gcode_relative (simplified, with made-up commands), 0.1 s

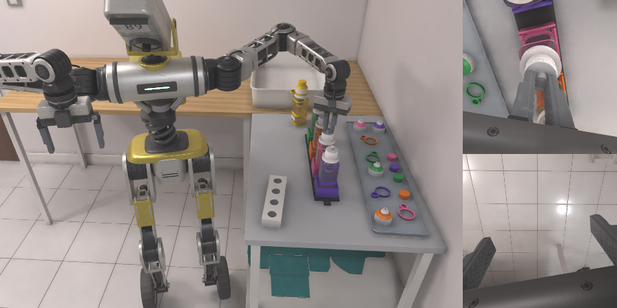R 348 -204 365, 0 0 -100, 0 100 0, 110. L 137 555 197, 0 0 -100, -63 -78 0, 12. Base. Camera 1204 56 903, -81 12 -58, 16 99 -2

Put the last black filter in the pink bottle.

T2 G91 G1 X0.0 Y-0.3 Z0.1 A0.0 B0.0 C0.0 S34.2
